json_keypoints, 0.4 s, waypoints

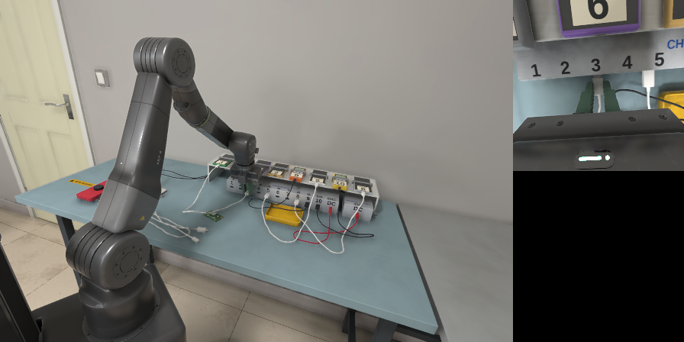R 565 197 37, 23 16 -96, 56 -83 0, 15. Base. Camera 45 -508 505, 57 72 -40, 80 -60 5
{"arm": {"points": [537.1, 177.5, 152.0, 555.6, 211.1, 37.0, 574.8, 182.3, 36.9]}, "base": [0.0, 0.0, 0.000]}

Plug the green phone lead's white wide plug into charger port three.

{"arm": {"points": [542.0, 182.2, 152.9, 565.6, 214.5, 38.9, 581.1, 191.3, 39.0]}, "base": [-0.1, -0.1, 0.000]}
